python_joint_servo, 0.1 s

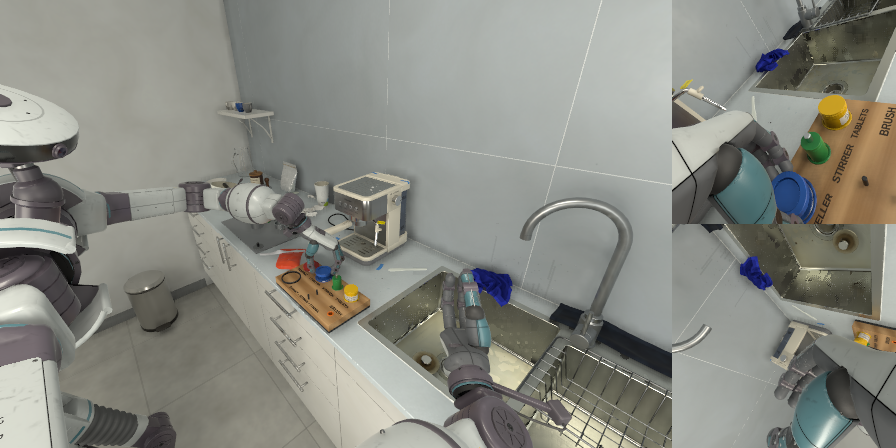R joints 115 91 -111 89 25 54 -117, 682 -590 325, 52 48 70, 47 53 -71, 36, tips 21 30 153, 34 86 155, 9 86 155. L joints 95 29 -81 101 56 -66 40, 725 -74 71, -7 2 -100, -82 57 6, 51, tips 20 -18 153, 34 -88 155, 9 -89 155. Torso joints 487. Base. Camera 217 -811 696, 55 71 -45, 77 -63 -5
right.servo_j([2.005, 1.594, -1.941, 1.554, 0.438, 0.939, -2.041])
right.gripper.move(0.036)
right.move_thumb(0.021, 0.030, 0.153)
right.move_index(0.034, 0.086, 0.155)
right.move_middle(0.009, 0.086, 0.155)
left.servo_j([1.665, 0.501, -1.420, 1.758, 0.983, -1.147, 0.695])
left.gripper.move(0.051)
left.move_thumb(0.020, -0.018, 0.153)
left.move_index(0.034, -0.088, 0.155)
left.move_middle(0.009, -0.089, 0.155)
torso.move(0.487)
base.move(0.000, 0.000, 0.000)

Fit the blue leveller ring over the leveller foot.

left.servo_j([1.657, 0.501, -1.436, 1.751, 0.970, -1.129, 0.700])
left.gripper.move(0.036)
left.move_thumb(0.020, -0.029, 0.152)
left.move_index(0.033, -0.084, 0.154)
left.move_middle(0.008, -0.085, 0.153)
